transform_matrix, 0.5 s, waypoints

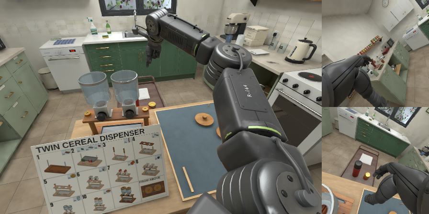R 639 -477 384, 7 25 -97, 70 -70 -13, 52, tips 12 7 104, 20 70 106, 5 73 105, -8 33 55, -18 33 50. L 574 329 452, 50 9 -86, -85 -15 -51, 81, tips 13 26 94, 17 -104 94, 3 -105 96, -10 -105 93, -25 -101 75. Base. Head -44 39. Camera 116 -60 652, 56 -54 -63, -69 -72 0
right matrix: 0.708 0.702 0.072 0.639 0.670 -0.701 0.246 -0.477 0.223 -0.126 -0.967 0.384; gripper: 0.052; thumb: 0.012 0.007 0.104; index: 0.020 0.070 0.106; middle: 0.005 0.073 0.105; ring: -0.008 0.033 0.055; little: -0.018 0.033 0.050
left matrix: 0.172 -0.850 0.497 0.574 -0.985 -0.147 0.090 0.329 -0.003 -0.506 -0.863 0.452; gripper: 0.081; thumb: 0.013 0.026 0.094; index: 0.017 -0.104 0.094; middle: 0.003 -0.105 0.096; ring: -0.010 -0.105 0.093; little: -0.025 -0.101 0.075
base: 0.000 0.000 0.000
head: -0.762 0.673

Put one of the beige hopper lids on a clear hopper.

right matrix: 0.795 0.591 -0.137 0.542 0.595 -0.804 -0.020 -0.607 -0.122 -0.065 -0.990 0.262; gripper: 0.044; thumb: 0.013 0.010 0.104; index: 0.020 0.068 0.105; middle: 0.005 0.069 0.105; ring: -0.008 0.034 0.055; little: -0.018 0.033 0.051
left matrix: 0.172 -0.851 0.497 0.575 -0.985 -0.147 0.090 0.329 -0.004 -0.505 -0.863 0.451; middle: 0.003 -0.105 0.095; little: -0.025 -0.100 0.075
